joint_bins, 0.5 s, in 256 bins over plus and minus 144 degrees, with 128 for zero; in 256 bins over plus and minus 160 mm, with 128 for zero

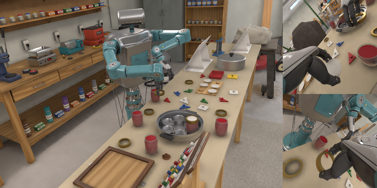R joints 81 38 -71 73 112 -91 -87, 499 -199 150, 0 0 -100, -50 87 0, 65, tips 15 5 124, 24 86 125, 7 86 125. L joints 102 15 -106 130 51 -93 118, 383 21 150, 0 0 -100, -100 0 0, 63, tips 15 -7 124, 24 -85 125, 6 -85 125. Torso joints 302. Base. Camera 1411 -1239 818, -65 62 -44, 72 69 -8

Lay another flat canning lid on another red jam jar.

128 128 128 128 128 128 128 134 128 128 128 128 128 128 128 128 128 128 128 128 128 128 128 128 159 128 128 128 128 128 128 128 128 128 128 125 83 132
